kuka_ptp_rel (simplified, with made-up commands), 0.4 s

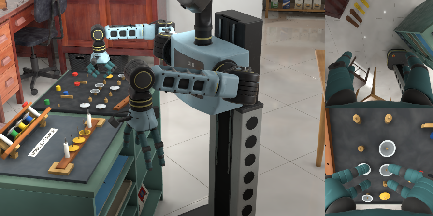R joints 99 126 -96 104 86 -92 21, 207 -611 76, 0 1 -100, 74 -67 -1, 32, tips 19 -24 109, 19 24 109, -19 25 109, -19 -24 109. L joints 125 53 -111 68 -74 105 -77, 518 402 276, 0 0 -100, 0 -100 0, 112, tips 19 66 131, 19 -66 131, -19 -66 131, -19 66 131. Torso joints 604. Base. Camera 1031 1414 947, -45 -78 -43, -86 50 -2

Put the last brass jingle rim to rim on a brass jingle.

R: PTP_REL {A1 0.56, A2 -3.21, A3 -1.72, A4 -23.10, A5 0.12, A6 2.92, A7 -19.70}
R: GRIP(32.6)
L: PTP_REL {A1 -0.17, A2 0.14, A3 -0.06, A4 0.23, A5 -0.03, A6 -0.25, A7 0.07}
SET_torso({t1 2.0})
